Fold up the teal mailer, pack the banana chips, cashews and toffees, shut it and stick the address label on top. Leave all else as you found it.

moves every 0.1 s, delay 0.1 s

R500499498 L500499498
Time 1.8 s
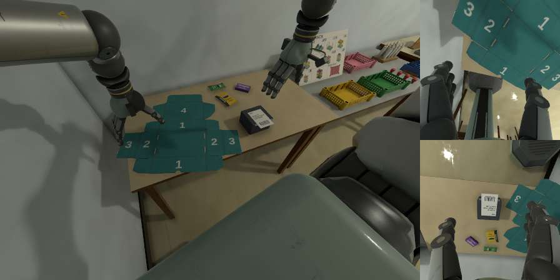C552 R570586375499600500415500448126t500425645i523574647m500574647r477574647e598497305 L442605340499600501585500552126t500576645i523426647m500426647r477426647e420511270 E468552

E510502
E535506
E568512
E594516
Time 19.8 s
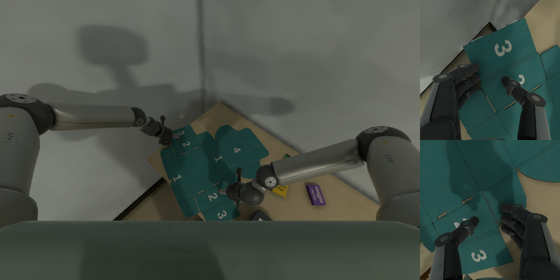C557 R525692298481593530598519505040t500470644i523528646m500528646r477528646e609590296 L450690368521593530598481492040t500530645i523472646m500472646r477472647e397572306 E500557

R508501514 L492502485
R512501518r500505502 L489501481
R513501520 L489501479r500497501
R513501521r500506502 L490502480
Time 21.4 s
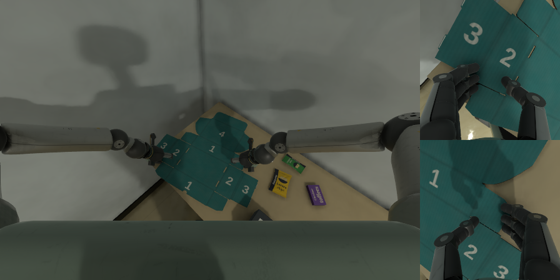C557 R543691336480593530598519505040t500470644i523528646m500528646r477529646e616577296 L444690339521593530598480492040t500530645i523472646m500472646r477470647e379571290 E500557

R507502529r500506502 L509501482
R507502530 L511501482
R507502530 L512501483
R506502530r500506502 L514501483r500501500
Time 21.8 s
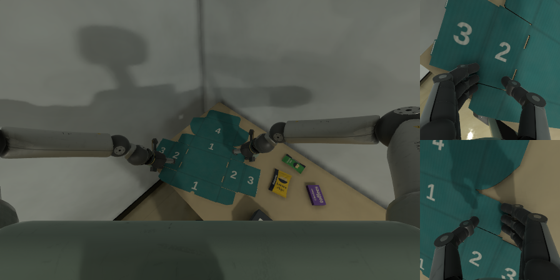C557 R546692348480593530598519505040t500470644i523528646m500528646r477529646e614576299 L447690333521593530598481492040t500530645i523472646m500472646r477470647e379572290 E500557

R505502530 L516501484
R505502530 L517501484r500502500
R504502530 L518501486
R503502529 L519501487
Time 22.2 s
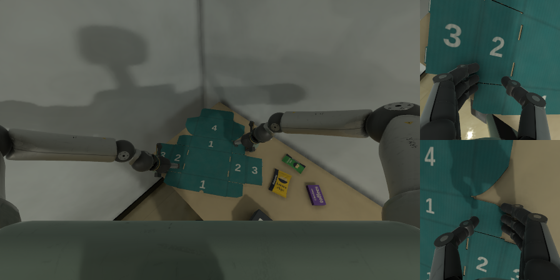C557 R548691360480593530598519505040t500470644i523528646m500528646r477528646e610576302 L453691327521593530598481492040t500530645i523472646m500472646r477471647e380574291 E500557

R502502524 L517501489
R502502517r500506502 L513501492r500502500
R501502509 L508501495
Lr500502501
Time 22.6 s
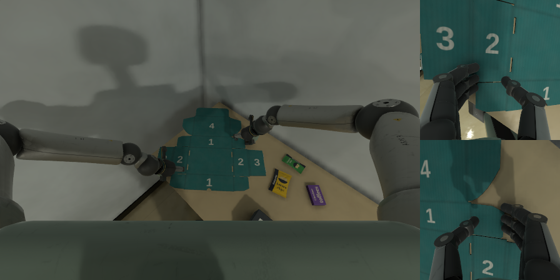C557 R549691370480593530598519505040t500470644i523528646m500528646r477529647e604576305 L459691323521593530598481492040t500530645i523472646m500472646r477471646e383576293 E500557

Lr500502501
Rr500505502
R501501499500500501500 L501498499
R504490498498500503500 L499486504499500498500r500502500
R507478496495499506500 L497475513498500497500
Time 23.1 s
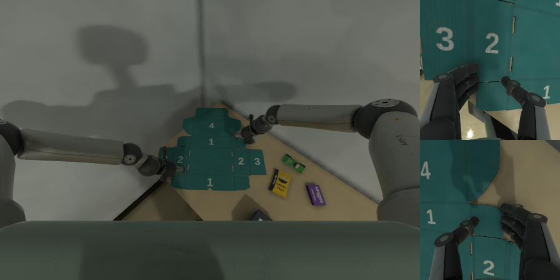C557 R549691370480593530598519505040t500470644i523528646m500528646r477529647e604576305 L459690323521593530598481492040t500530645i523472646m500472646r477472647e383576293 E500557

R509478493489499512500r500499499 L495480528494501495500r500500499
R510488491484499517500r500496498 L495491542491503492500e507487511
R510499494483499518500r500496498 L495497551490503490500r500499500e514493516
R508507498484499516500r500497499 L495498553490503490500r500499500e519497519
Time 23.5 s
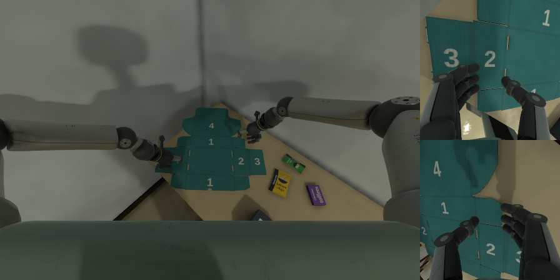C557 R552684367464592516593536502040t500470644i523528646m500528646r477531648e610573303 L458683334529593522596472492040t500530645i523472646m500472646r477473646e382570294 E500557

R503512501491499510500 L495498552490503490500
R500516502497499504500 L496498551490502490500
R498514501 L496502546491502491500
R498511499 L497507541492502492500
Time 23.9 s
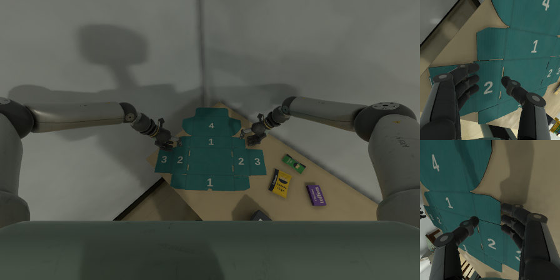C557 R553690367450587502587550497040t500470644i523528646m500528646r477528647e603580304 L456683359545589504589455495040t500530645i523472646m500472646r477472647e396571304 E500557

R500506498 L499512528495501495500
L501516514
R500502498i500501501m500501501 L501517504
Ri500502501r500502501 L501514500
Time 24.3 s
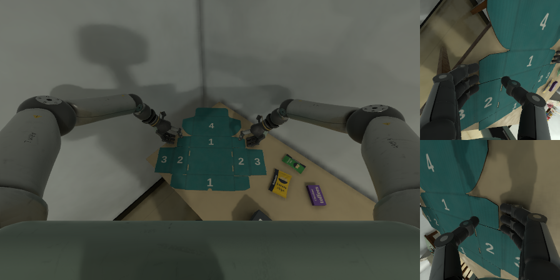C557 R553692367450587502587550497039t500470644i523527646m500527646r477526646e602581304 L456688370550586497586450497040t500530645i523472646m500472646r477472646e407577309 E500557

Rm500502501 L500507499
Ri500503501m500503501r500503501
Ri500503501
Rm500503501 Li500498501m500498501r500498501
R499502498i500504501r500504501 Li500497501
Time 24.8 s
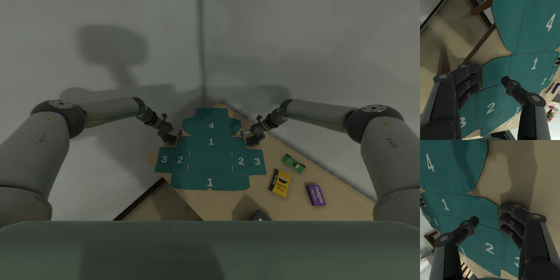C557 R553692367450587502587550497039t500470644i523527646m500527646r477527646e602581305 L456691371550587498587450497039t500530645i523474646m500474646r477473646e410580310 E500557

R496502498m500504501 L503501498m500497501
R493501498 L506501498r500497501
R491501498i500504501 L509501498i500497501m500497501
R490501498 L509500497i500497501
R490501498 L509500497
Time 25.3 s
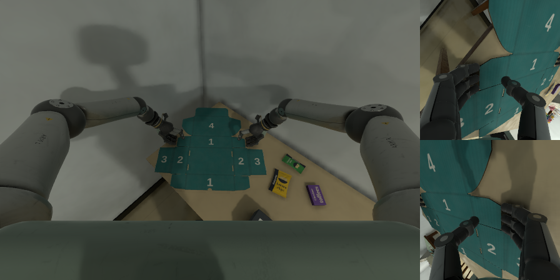C557 R551691367451587502587550497041t500470644i523528647m500528647r477528647e601581305 L458691371550587498587450497040t500530645i523473646m500473646r477473647e410580310 E500557

R490500498r500502500 L509499497
R491496498 L509495497500500499500r500499500
R492491498i500499500m500498500r500498500 L507490497r500501500
R493487498i500497500r500496500 L506486497i500503499m500503499r500503499
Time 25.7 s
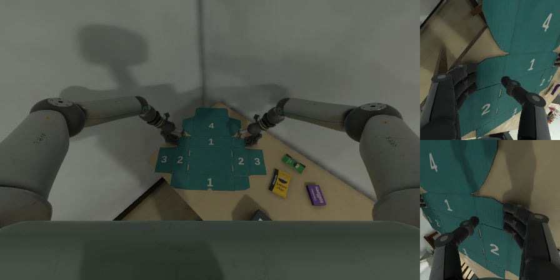C557 R549690367451587502587549497045t500470644i523533647m500533647r477533647e601580305 L460689370549587499587451497045t500530645i523468648m500468647r477468647e410579310 E500557

R493483498i500495499m500494499r500494499 L506482498i500505499m500505499r500505499
R492483498i500493499m500493499r500493499 L507483497i500506499m500507499r500506499
R491484498i500492499m500492499r500492499 L509485497i500507499m500507499r500507499
R489485499i500492499m500491499r500491499 L510486498i500508499m500508499r500508499
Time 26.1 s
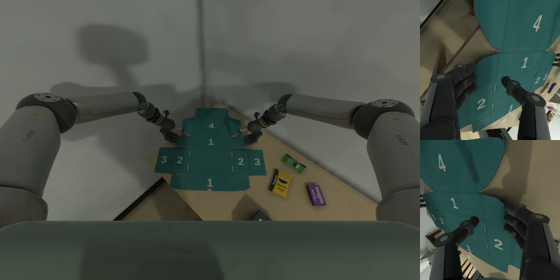C557 R548685367451587502587549497045t500470644i523533647m500533647r477533647e604576305 L461684370549587499587451497045t500530645i523467647m500467647r477467647e407574310 E500557

R487486499i500492499 L511486498i500508499m500508499r500508499
R486488499m500492499r500492499 L513487498i500508499m500508499r500507499
R487490499i500493499m500493499r500493499 L512490498r500506499
R498493499500499500500i500495499 L501494499500500500500
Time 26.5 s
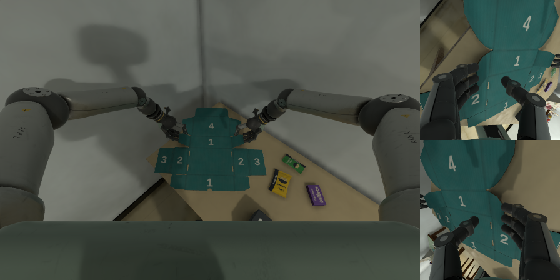C557 R545678367451587502587549497039t500470644i523527646m500527646r477527646e605573306 L464677370549587499587451497039t500530645i523474646m500474646r477474646e405570310 E500557

R512497498500499498500 L486497499500500502500r500502500
R523506498500500495500i500502500m500501500r500502500 L476505499500500505500i500499500m500498500r500497500
R525514498500500492500i500504501m500504501r500504501 L475514499500500508500i500496501m500496501r500496501
R516512498500500494500i500504501r500504501 L484512498500500506500r500496501
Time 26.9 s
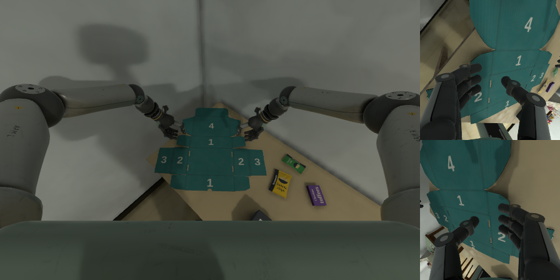C557 R551679367456590501590544497036t500470644i523524646m500524646r477524646e605572305 L458678370544590499590456497037t500530645i523476646m500476646r477475646e405569310 E500557

Rm500503500 L494505499
Rm500502500r500502500
Ri500501500 Lm500499500
hold
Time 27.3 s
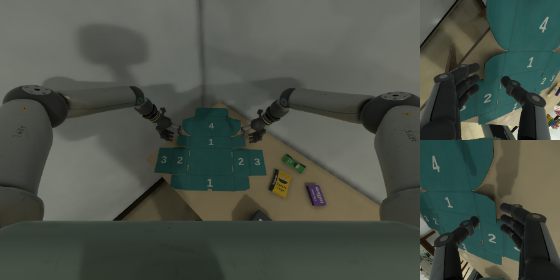C557 R554682366459591501591541497040t500470644i523527647m500528647r477528647e605572305 L455681370541591499591459497040t500530645i523473647m500473647r477473647e405570310 E500557

hold
hold
R500498499
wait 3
R498509498500500498500 L502509498500500503500
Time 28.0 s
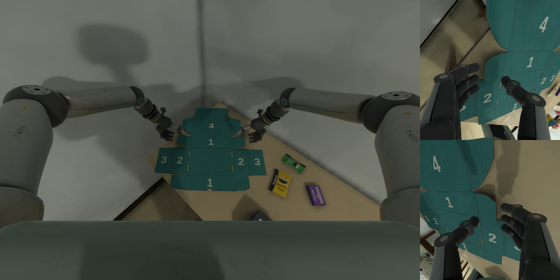C557 R554681367459591501591541497040t500470644i523528647m500528647r477528647e605572305 L455681370541591499591459497040t500530645i523473647m500472647r477473647e405570310 E500557

R495520498500500495500 L504519497500500505500
R493524498500500493500 L505523497500500507500
R492520499500500491500 L507520498501500509500
R484506499500500487500 L516507498501500512500
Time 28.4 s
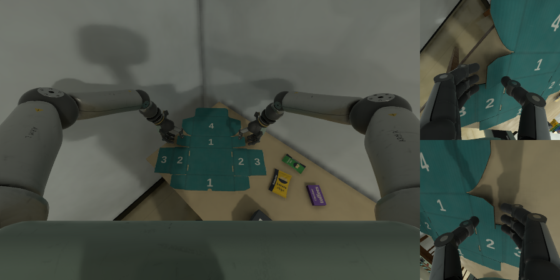C557 R552690366467594501594533497040t500470644i523528647m500528647r477528647e597576308 L456689369533594498594467497040t500530645i523473647m500472647r477473647e413574312 E500557

R476491499500500484500 L524492498501500516500
R476481499500500486500 L525480498501500514500
R477478498500500490500 L523477497500500510500
R476479499500500496500 L524479498500500504500
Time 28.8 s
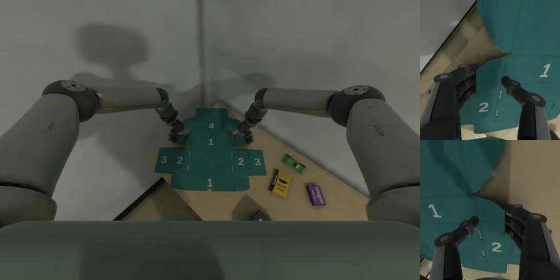C557 R543686366486599501599514497040t500470644i523528647m500528647r477528647e586571314 L465685369514599500599486497040t500530645i523472647m500472647r477472647e424568317 E500557

R473484500500500502500 L527484498500500498500
R471490500500500507500 L528490498500500493500
R470495500500500510500r500499500 L530495498500500490500i500500499
R472503499500500514500 L528503498499500486500
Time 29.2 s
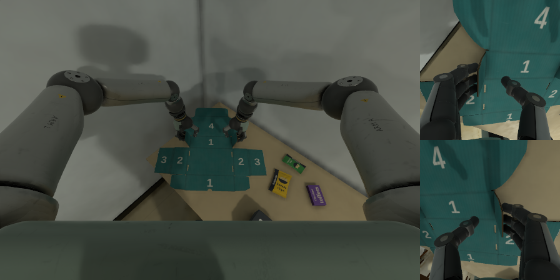C557 R530680367481598501598519497041t500470644i523528647m500528647r477529647e583570315 L477679369519598500598481497041t500530645i523472647m500472647r477472647e426567317 E500557

R474510499501500518500m500499500 L525510498499500482500
R481517500501500520500 L519517498500500480500
R487520500500500520500 L513520498500500480500
R494513499500500513500i500499500 L506513499500500487500
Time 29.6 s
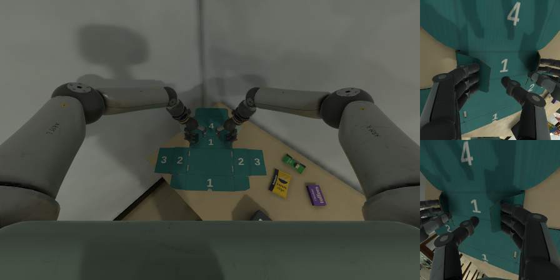C557 R521684367460592501592540497040t500470644i523528647m500528647r477528647e586577312 L487684368540592499592460497041t500530645i523472646m500471647r477472647e423575315 E500557

hold
L500499499
R500500498
Lm500500499
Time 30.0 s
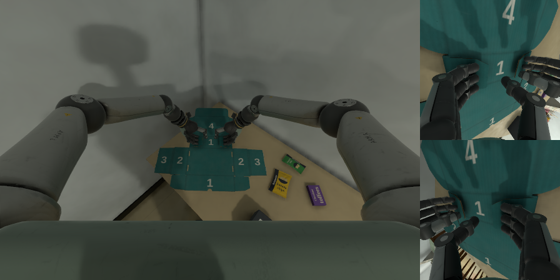C557 R519688367450587501587550497040t500470644i523527647m500528647r477528647e587582310 L489687368550586498586450497040t500530645i523472646m500472647r477472647e422580313 E500557

hold
Rm500501500
L499500498m500500501
Ri500501500
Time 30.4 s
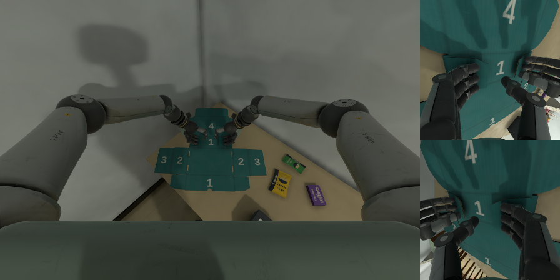C557 R519688367450587501587550497040t500470644i523527647m500528647r477528647e587582310 L489687368550587498586450497040t500530645i523472646m500472646r477472647e422580313 E500557

Lr500499500
hold
Lm500499500
R502490499 L498489499
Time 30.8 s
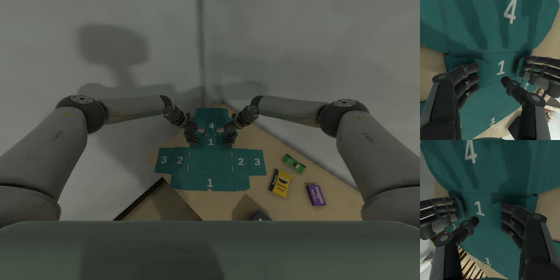C557 R519688367450587501587550497040t500470644i523528647m500528647r477528647e587582310 L489687368550587498587450497040t500530645i523472646m500473647r477472647e422580313 E500557

R505474498 L494473499
R510462493 L490462495
R514461485 L485461486
R518468475 L480468476e465476490
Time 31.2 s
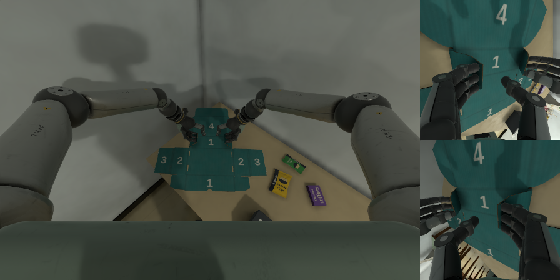C557 R523675364450587502587550497040t500470644i523528647m500528647r477528647e598573308 L485674365550587499587450497041t500530645i523472646m500472647r477472647e411571312 E500557

R521479466 L476480467
R523492459500500500500 L475492460
R523503456 L475502457
R522509456 L476509457
